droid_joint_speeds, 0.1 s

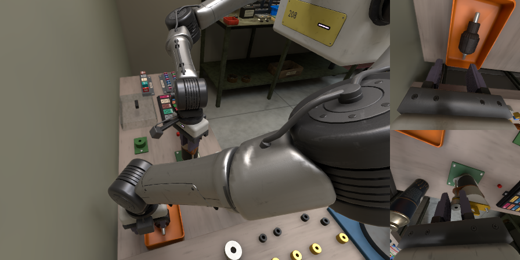R joints 66 3 -96 85 67 -82 58, 441 90 166, 0 0 -100, 46 -89 0, 21. L joints 79 31 -120 68 -86 53 -54, 589 264 101, 0 0 -100, -100 4 0, 50. Torso joints 525. Base. Camera 542 468 591, -21 -69 -69, -96 27 3

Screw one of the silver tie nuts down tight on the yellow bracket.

[0.14, -0.05, -0.19, 0.01, 0.13, 0.14, -1.85, 0.62, 0.00, 0.00, 0.00, 0.00, 0.00, 0.00, 0.00, 0.46, 0.000, 0.000, 0.000, 0.00]
